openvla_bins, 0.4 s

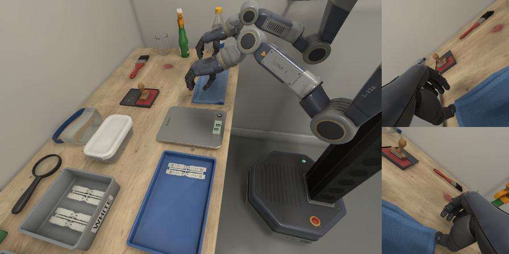R 68 -314 808, -16 61 78, -96 -29 3, 30, tips 15 24 124, 21 70 126, 4 69 125, -13 70 122, -28 72 109. L 31 -156 671, -16 61 78, 96 29 -3, 31, tips 15 -24 124, 21 -70 125, 4 -70 125, -12 -70 122, -28 -72 109. Camera 1332, -10 -66 -74

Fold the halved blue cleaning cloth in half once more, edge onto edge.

127 125 125 128 127 129 81 128 128 128 128 128 128 128 128 128 128 128 128 128 128 128 127 124 125 128 127 129 82 128 128 128 128 128 128 128 128 128 128 128 128 128 128 128
